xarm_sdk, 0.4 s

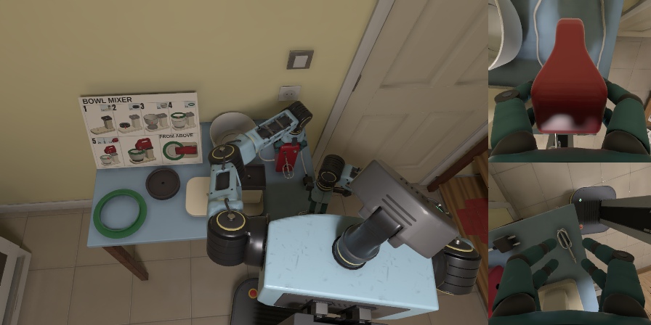R 348 -32 117, -15 1 -99, -99 7 15, 35, tips 18 -26 131, 19 26 131, -19 26 131, -19 -26 131. L 568 82 144, 9 2 -100, 23 -97 0, 66, tips 19 40 131, 19 -42 131, -19 -42 131, -19 41 131. Base. Camera -142 207 1244, 49 2 -87, 12 -99 4
right.set_servo_cartesian([348.1, -32.3, 117.4, 171.6, -0.1, -94.1])
right.set_gripper_position(267)
right.move_thumb(18.2, -25.6, 131.1)
right.move_index(18.6, 25.7, 131.3)
right.move_middle(-18.6, 26.0, 131.2)
right.move_ring(-18.6, -25.9, 131.0)
left.set_servo_cartesian([567.8, 81.7, 143.8, 179.8, -5.3, 13.1])
left.set_gripper_position(501)
left.move_thumb(18.7, 40.5, 131.0)
left.move_index(18.6, -41.6, 131.5)
left.move_middle(-18.6, -42.3, 131.3)
left.move_ring(-18.6, 41.4, 131.3)
base.move(0.0, 0.0, 0.0)

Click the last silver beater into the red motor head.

right.set_servo_cartesian([346.8, -20.6, 99.0, 178.8, -5.0, -76.0])
right.set_gripper_position(276)
right.move_thumb(18.2, -26.6, 131.1)
right.move_index(18.6, 26.7, 131.3)
right.move_middle(-18.6, 26.3, 131.6)
right.move_ring(-18.6, -26.9, 131.0)
left.set_servo_cartesian([567.4, 81.6, 146.3, 179.7, -5.4, 13.1])
left.set_gripper_position(388)
left.move_thumb(18.6, 16.7, 127.3)
left.move_index(18.6, -5.5, 123.3)
left.move_middle(-18.6, -4.9, 123.3)
left.move_ring(-18.6, 4.9, 123.3)
base.move(0.0, 0.1, 0.0)
